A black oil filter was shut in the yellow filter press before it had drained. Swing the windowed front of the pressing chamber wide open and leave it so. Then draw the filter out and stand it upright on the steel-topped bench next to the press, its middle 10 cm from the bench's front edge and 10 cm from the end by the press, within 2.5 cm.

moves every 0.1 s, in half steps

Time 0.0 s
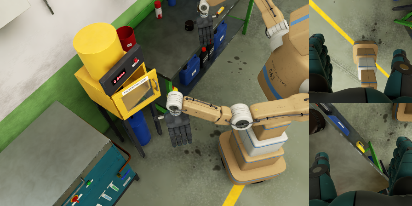C557 R556821611501600501518500402156t500404681i543593684m514593684r486593684l457593684e624711585 L495785392501600500482500598156t500597680i543407683m514407683r486407683l457407683e572748380

R515488495 L506498498
R515488493500502500500
R511488490497508503500
R505488484492516507500
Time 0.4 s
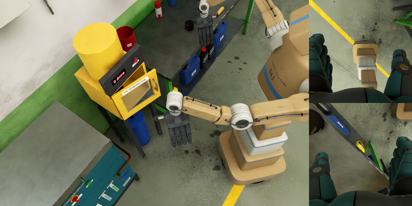C557 R556821611500600499514499401156t500404681i543593684m514593684r486593684l457593684e624712585 L495785392501600500482500598156t500597680i543407683m514407683r486407683l457407683e572748380

R496488476486526509500
R489492468480536509500 L508496497
R480494460472546512500
R472496448465552510500
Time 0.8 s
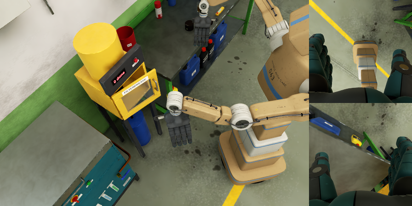C557 R550821604490598483485482403156t500404681i543593684m514593684r486593684l457593684e628719588 L495785392501600500482500598156t500597680i543407683m514407683r486407683l457407683e573748380

R461496435458554508500
R450498422453554505500
R443496414448552501500
R440492404444548496500
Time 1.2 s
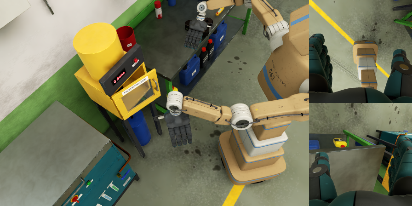C557 R537822587476587456450451429156t500404681i543593684m514593684r486593684l457593684e630738589 L495785392501600500482500598156t500597680i543407683m514407683r486407683l457407683e572748380

R438488399442542492500
R439484394444534490500
R444478397447528488500
R451474405454520488500
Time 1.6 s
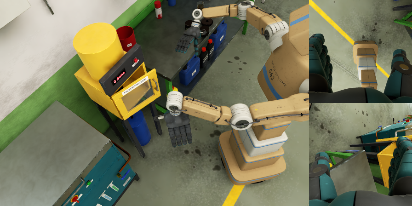C557 R523819564469567432431435468156t500404681i543593684m514593684r486593684l457593684e623757585 L495785392501600500482500598156t500597680i543407683m514407683r486407683l457407683e573748380

R460474419462514488500
R469476434469510489500
R480480454478506493500
R493488473488502496500
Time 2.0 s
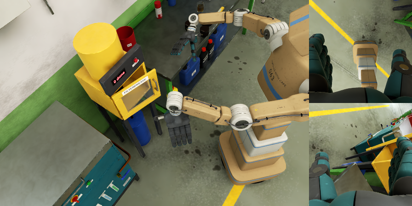C557 R516815552470554421424436485156t500404681i543593684m514593684r486593684l457593684e617766581 L495785392501600500482500598156t500597680i543407683m514407683r486407683l457407683e573748380

hold
R506496498
hold
hold
hold
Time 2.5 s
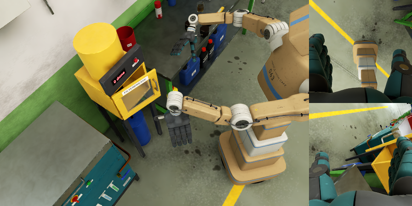C557 R516815551470553421424436486156t500404681i543593684m514593684r486593684l457593684e616767580 L495785392501600500482500598156t500597680i543407683m514407683r486407683l457407683e573748380

hold
R506492498
R508490497
R508492497
hold
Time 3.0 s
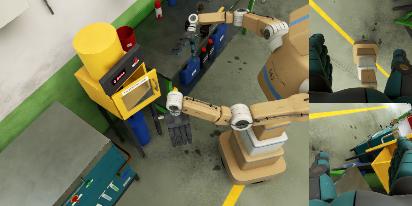C557 R517814551470553421424436486156t500404681i543593684m514593684r486593684l457593684e617766581 L495785392501600500482500598156t500597680i543407683m514407683r486407683l457407683e573748380

hold
R494496489499506496500t500502500i500498500m500498500r500498500l500498500 L499504477501498508500
R483496481496514489500t500508500i500492500m500492500r500492500l500492500 L490512453502496518500
R473496471494520483500t500511500i500488500m500488500r500488500l500488500 L489518430502494525500
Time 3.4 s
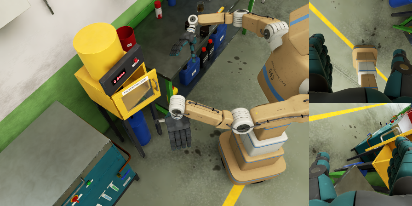C557 R513815549468553422420441493154t500408681i543588684m514588684r486588684l457588684e616767580 L493787386492600500480498598156t500597680i543407683m514407683r486407683l457407683e574753377

R466494467494524481500t500511500i500489500m500489500r500489500l500489500 L494518420501494529500
R462494464494526481500t500510499i500489500m500489500r500489500l500489500 L499516418498494530500
R461494465491526480500t500509499i500489500m500489500r500489500l500489500 L508512417496494531500
R461496467491528480500t500509499i500490499m500490499r500490499l500490499 L517506420494494532500
